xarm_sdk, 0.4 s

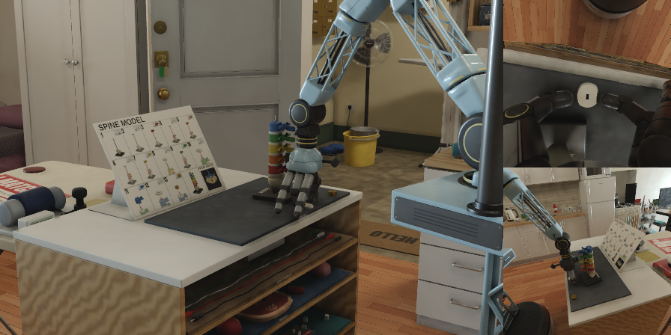R 632 62 18, -1 1 -100, -39 92 1, 44, tips 0 -35 158, 30 124 157, 0 32 160, -30 125 157. Base. Camera -864 1511 638, 75 -62 -24, -64 -77 0
arm.set_servo_cartesian([631.6, 62.3, 18.0, 179.2, -0.1, -157.2])
arm.set_gripper_position(245)
arm.move_thumb(0.0, -34.9, 158.0)
arm.move_index(30.3, 124.3, 157.0)
arm.move_middle(0.0, 32.2, 160.2)
arm.move_ring(-30.3, 124.8, 156.6)
base.move(0.0, 0.0, 0.0)

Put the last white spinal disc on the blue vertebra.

arm.set_servo_cartesian([631.4, 62.0, 16.6, 179.2, -0.1, -157.1])
arm.set_gripper_position(195)
arm.move_thumb(0.0, -27.9, 158.0)
arm.move_index(30.3, 124.7, 157.7)
arm.move_middle(0.0, 27.2, 160.2)
arm.move_ring(-30.3, 125.5, 157.0)
base.move(-0.1, 0.0, 0.0)
